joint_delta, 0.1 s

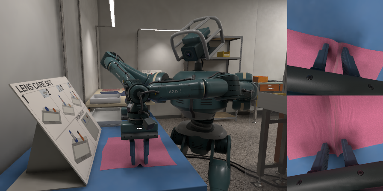R joints -46 137 45 123 110 -62 29, 381 -186 14, 6 4 -100, 57 -82 0, 27. L joints 99 -10 -102 45 101 -87 90, 555 -66 14, 8 5 -100, 58 -82 0, 28. Torso joints 260. Base. Camera 998 187 296, -87 -47 -15, -47 88 -1

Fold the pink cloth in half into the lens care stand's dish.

R494500497497497503497493 L497501498502498503501494 B500500500
